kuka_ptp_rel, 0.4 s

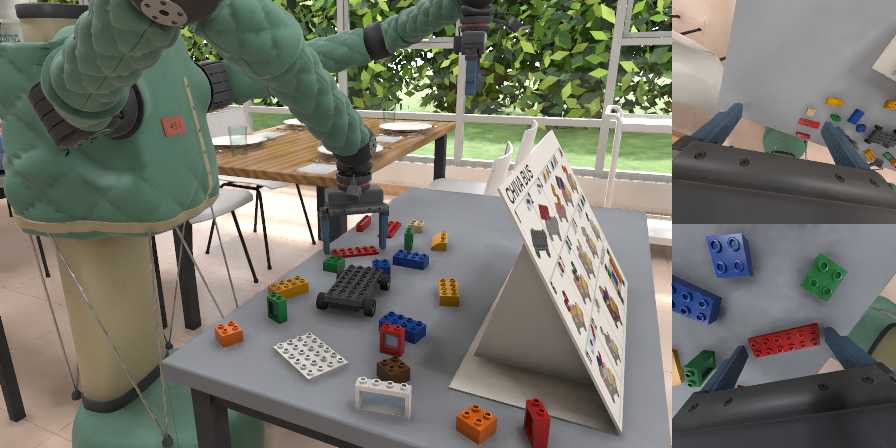R joints -63 147 49 126 -85 58 -35, 597 -104 760, 0 -1 -100, -88 -48 0, 107. L joints 105 43 -88 97 -78 101 -124, 794 202 1050, 0 0 -100, 0 -100 0, 110. Torso joints 498. Base. Camera 874 -1083 1154, -29 90 -32, 95 30 -2

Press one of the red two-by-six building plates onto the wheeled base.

R: PTP_REL {A1 -0.01, A2 -0.01, A3 -0.06, A4 -0.02, A5 0.07, A6 0.00, A7 -0.06}
R: GRIP(77.7)
